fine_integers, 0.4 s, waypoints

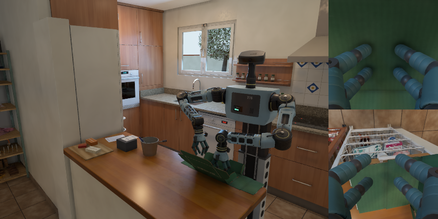R 331 -185 984, 7 21 -97, -1 98 21, 30, tips 19 -23 131, 19 23 131, -19 23 131, -19 -23 131. L 415 24 958, 0 0 -100, 0 100 0, 29, tips 19 23 131, 19 -23 131, -19 -23 131, -19 23 131. Base. Camera 1491 662 1627, -67 -70 -23, -72 69 -1
33076,-18547,98406,8,30535,3272,3009,1895,-2305,13087,1857,2325,13092,-1857,2313,13089,-1857,-2327,13104,41518,2397,95767,29,31407,41,2940,1863,2258,13114,1857,-2302,13097,-1857,-2333,13083,-1857,2282,13112,0,0,0

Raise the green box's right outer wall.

31722,-18652,97032,175,29922,3104,4399,1895,-3104,13087,1857,3125,13092,-1857,3113,13089,-1857,-3126,13104,41477,2469,95193,5,31404,-21,3268,1865,2452,13203,1857,-2476,13105,-1857,-2338,13092,-1857,2284,13148,-8,8,2
